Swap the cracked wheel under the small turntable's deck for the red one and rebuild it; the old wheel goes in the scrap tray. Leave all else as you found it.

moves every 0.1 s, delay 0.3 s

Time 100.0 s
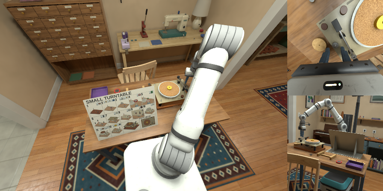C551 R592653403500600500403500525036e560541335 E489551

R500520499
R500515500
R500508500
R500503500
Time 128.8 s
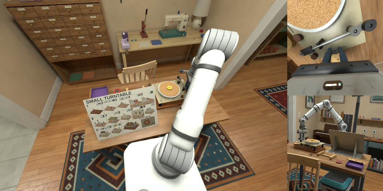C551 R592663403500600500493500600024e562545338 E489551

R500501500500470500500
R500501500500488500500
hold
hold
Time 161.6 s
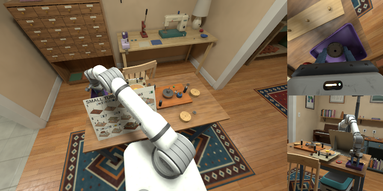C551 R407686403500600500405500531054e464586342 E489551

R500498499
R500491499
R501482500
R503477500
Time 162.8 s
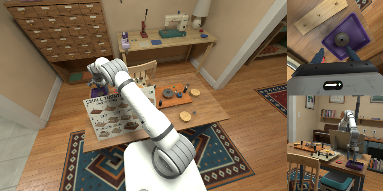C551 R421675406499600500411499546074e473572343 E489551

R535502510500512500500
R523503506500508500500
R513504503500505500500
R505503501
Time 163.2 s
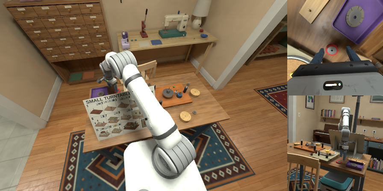C551 R439676411500600500424500564074e482566346 E489551

hold
R500501500
hold
R500502500
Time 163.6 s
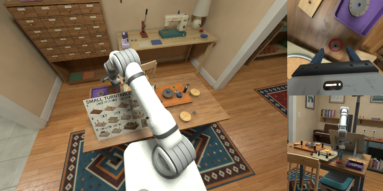C551 R442676412500600500426500568074e483566347 E489551

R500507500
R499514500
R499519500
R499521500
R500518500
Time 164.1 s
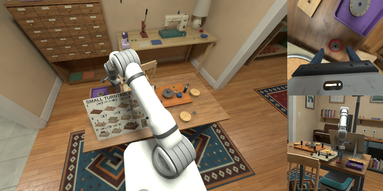C551 R442679412500600500426500568074e483567347 E489551

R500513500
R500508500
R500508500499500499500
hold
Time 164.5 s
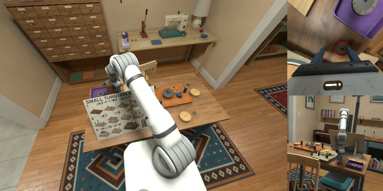C551 R442685412499600501426499568074e482571349 E489551

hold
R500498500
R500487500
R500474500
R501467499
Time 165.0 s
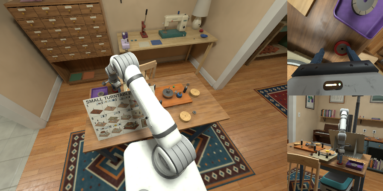C551 R442685413499600501426499568074e482571349 E489551

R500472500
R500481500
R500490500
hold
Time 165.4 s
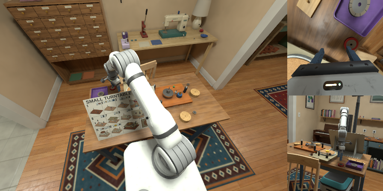C551 R442674412500600500426500568074e484564346 E489551

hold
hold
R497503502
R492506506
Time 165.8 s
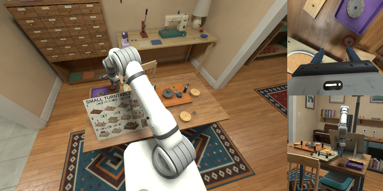C551 R442670412500600500426500568074e484563345 E489551

R485512512
R480517516
R478520518
R479520517
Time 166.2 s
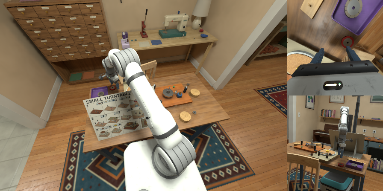C551 R439672415500600500426500568074e482568347 E489551

R486521512
R492521507
R497519503
R499516501
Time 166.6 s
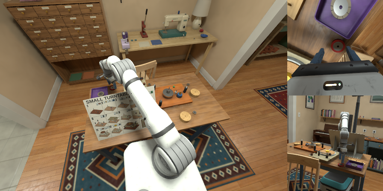C551 R431680421500600499426501568074e477583351 E489551

R500510500
hold
hold
hold
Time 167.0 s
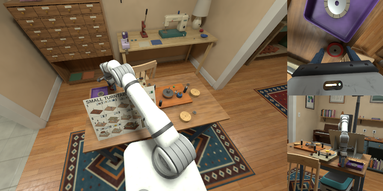C551 R430687422500600500426500568074e476588353 E489551

R500501500500500500460
R500501500500500500460
R500501499500500500460
R500501499500500500460
R500501500500500500460
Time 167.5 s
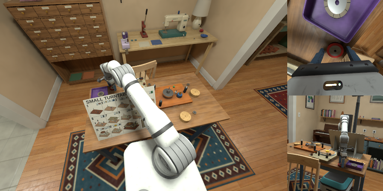C551 R430687422500600500426500568066e476588353 E489551

R500501500500500500490
R500499500500500500490
R500491500500500500490
R500481500
R501468499
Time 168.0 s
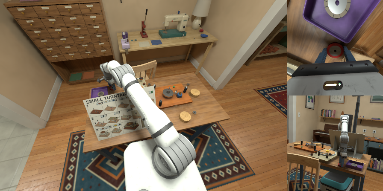C551 R430687422500600500426500568054e476588353 E489551

R504459499500501500500
R512456498500503500500
R522459497500504500500
R534468495500506500500
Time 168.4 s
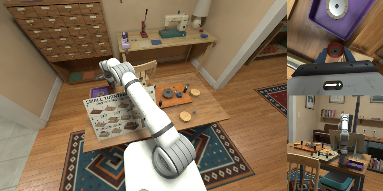C551 R430677422500600500426500568054e478580351 E489551

R542478493500509500500
R550487492500510500500
R555491491500511500500
R558493491499512499500
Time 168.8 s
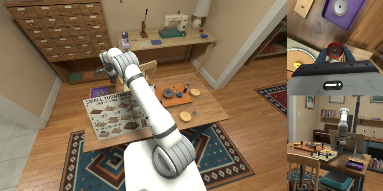C551 R438662421500600500430500572054e484568348 E489551

R558493491499512499500
R558494491500512499500
R559494490500512500500
R559493490500512500500
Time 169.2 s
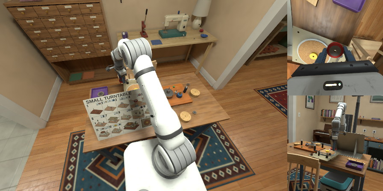C551 R463657417500600500445500583054e499550343 E489551

R559493491499512500500
R558493491500512499500
R559494491500511499500
R559494491500511499500
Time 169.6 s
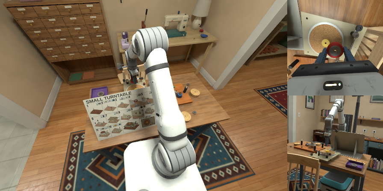C551 R485654413499600500458499591054e509543340 E489551

R559494491499512500500
R558493491500512500500
R558493491500512499500
R559493490500512499500
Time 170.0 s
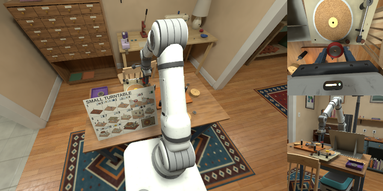C551 R509651409500600500474500597054e521537335 E489551

R558494491499512499500
R557494491500511500500
R553496492500511500500
R548502492500510499500
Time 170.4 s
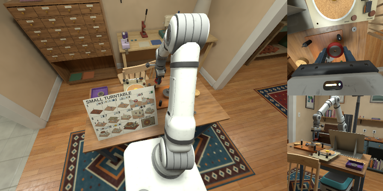C551 R537648404500600500494500600054e535532330 E489551

R541511494500508499500
R529523496500506499500
R518531497500504500500
R508529498
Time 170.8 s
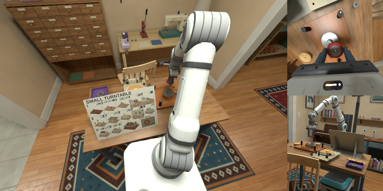C551 R556647401500600500507500600054e541531328 E489551

R503521499
R501510500
R500504500
hold
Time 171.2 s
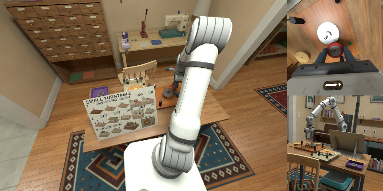C551 R565658399500600500513500599054e547536333 E489551

hold
R505506500
R511513499
R514517498
R513517498
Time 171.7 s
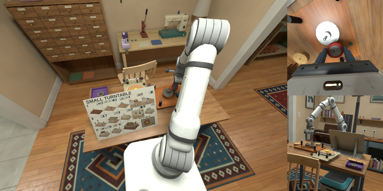C551 R565660399500600500513500599054e548537334 E489551

R509514499
R504512499
R501510499
R500508500
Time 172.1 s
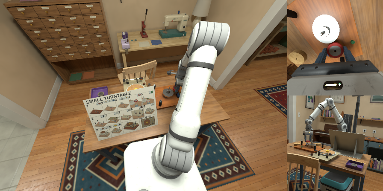C551 R570666398500600500513500599054e551540337 E489551

R500506500
hold
hold
hold
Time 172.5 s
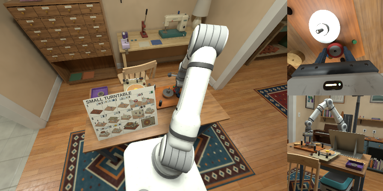C551 R571669398500600500513500599054e552542339 E489551

R500501500
R500503500
R500505500
R500506500
R500506500
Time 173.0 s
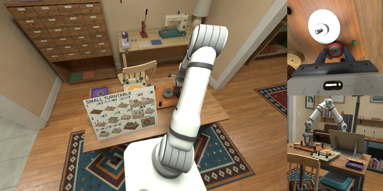C551 R571670398500600500513500599054e552542339 E489551

R500506500
R500505500
R500504500
hold
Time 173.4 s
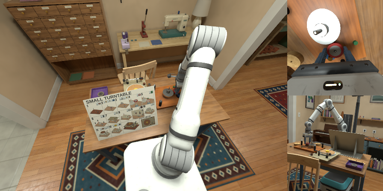C551 R571672398500600500513500599054e552544340 E489551

hold
R500501500
R500501500500500500514
hold
hold
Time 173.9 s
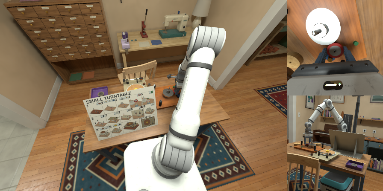C551 R571673398500600500513500599054e552544341 E489551

hold
R500499500
R500491500
R500481500
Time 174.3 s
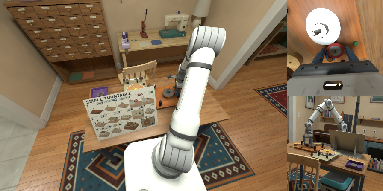C551 R571673398500600500513500599068e552544341 E489551

R500471501
R500468504
R500476515
R500489525499499500464
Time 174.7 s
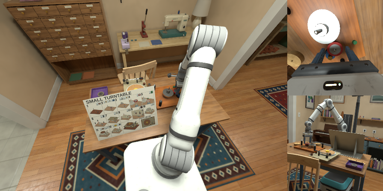C551 R571668398500600500513500599068e551540337 E489551

R500506532499498500500
R500517533500498500500
R500522529
R500522523501499500500
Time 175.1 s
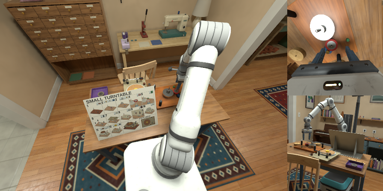C551 R571659406500600500512500599067e550542339 E489551

R500521514
R500517506500499500500
R500510502
hold
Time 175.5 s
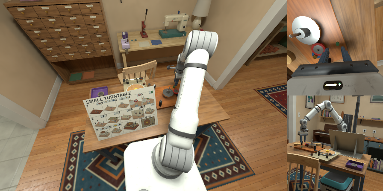C551 R571666416500600500511500599035e551550346 E489551

hold
hold
R500511500
R500521500
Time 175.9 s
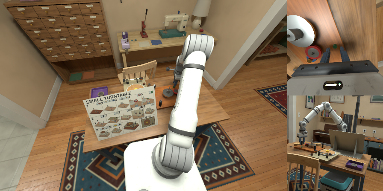C551 R571671418500600500510500600032e552553349 E489551

R500524500
R500519500
R500511499
hold
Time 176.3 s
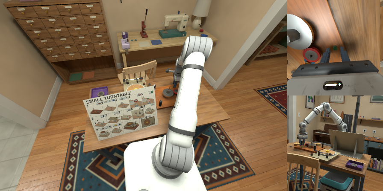C551 R571677418500600499510501600032e552556351 E489551

hold
hold
R500500500500500500468
hold
R500501500
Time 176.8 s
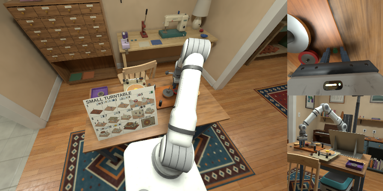C551 R571680418500600500510500600032e553558353 E489551

hold
hold
hold
R500496500
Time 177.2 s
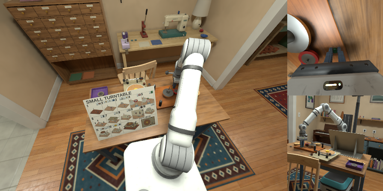C551 R571680418500600500510500600015e553558353 E489551

R500487500
R500476497
R499470491
R499470482500501500500
R499476472500502500500
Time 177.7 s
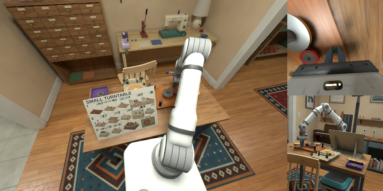C551 R571676418500600500510500600014e552554350 E489551

R499483466500502500500
R498489465500502500500
R499494471
R499498481499501500500
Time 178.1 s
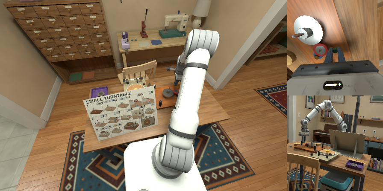C551 R571664409500600500511500599014e551543340 E489551

R500501491499501500500
R500502497
hold
hold
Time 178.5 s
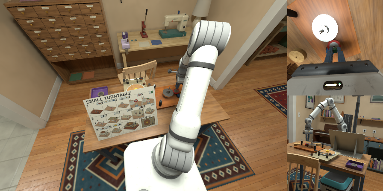C551 R570662399500600500513500599014e550538335 E489551

hold
R501506500
R502511499
R503513499
R502512500
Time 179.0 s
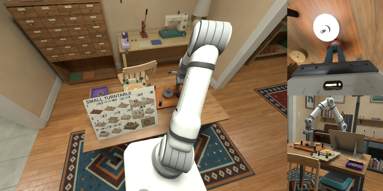C551 R570662398500600500514500599014e550539335 E489551

R501511500
R500510500
R500508500
R500506500
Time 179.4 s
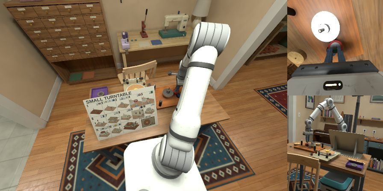C551 R571667398500600500514500599014e551541338 E489551

R500505500
R500505500
R500506500
R500507500
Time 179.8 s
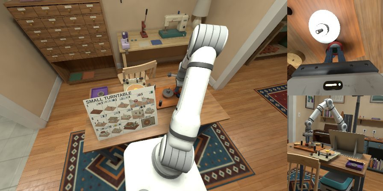C551 R571669398500600500514500599014e552542339 E489551

hold
hold
R500504499
R500502499
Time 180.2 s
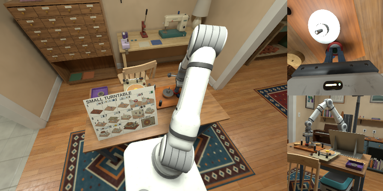C551 R571670398500600500514500599014e552542339 E489551

R500501499
R500500499
R500499499
hold
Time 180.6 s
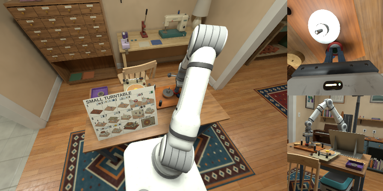C551 R571670398500600500514500599014e552542339 E489551

hold
R500500499
R500501499500500500518
hold
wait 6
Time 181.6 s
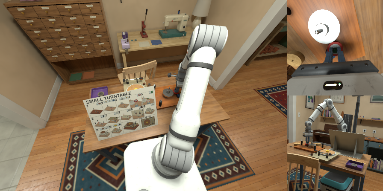C551 R571670398500600500514500599020e552542339 E489551

R500499501
R500491500
R499480500
R494468502500499500500
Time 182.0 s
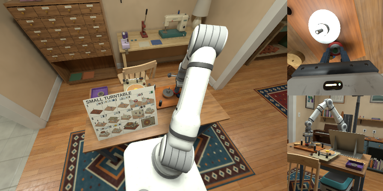C551 R571670398500600500514500599032e552542339 E489551

R487462505500498500497
R475467510500497500500
R464477514500497500500
R454490518500496500500
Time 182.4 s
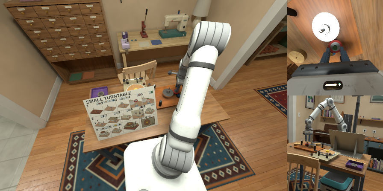C551 R569660399500600500513500599032e548536333 E489551

R449498521500495500500
R446503522500494500500
R444504523500494501500
R442505522500494501500
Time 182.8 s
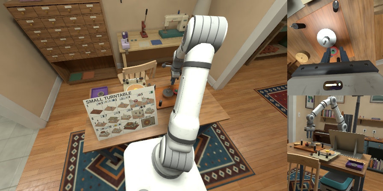C551 R554651405501600500508500600029e540535334 E489551

R442504523500494501500
R442504523500494500500
R443504523500494500500
R443504523500494501500
